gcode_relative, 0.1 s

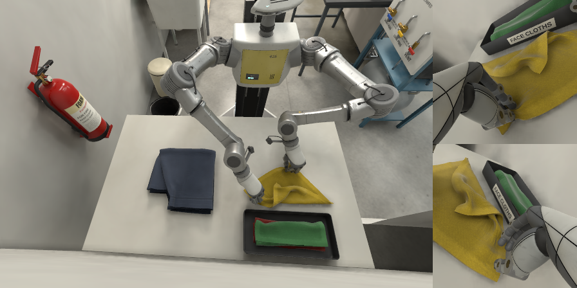R 731 -54 36, 2 2 -100, 75 66 3, 23, tips 15 31 134, 25 71 135, 6 70 135, -11 70 131. L 609 118 19, 2 1 -100, -86 -51 -2, 0, tips 16 -38 135, 27 -53 135, 7 -55 136, -11 -51 132. Base. Camera 984 -165 919, -48 -6 -87, -5 100 -4

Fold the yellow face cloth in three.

T1 G91 G1 X-0.3 Y0.5 Z0.8 A0.0 B0.0 C0.0 S28.5
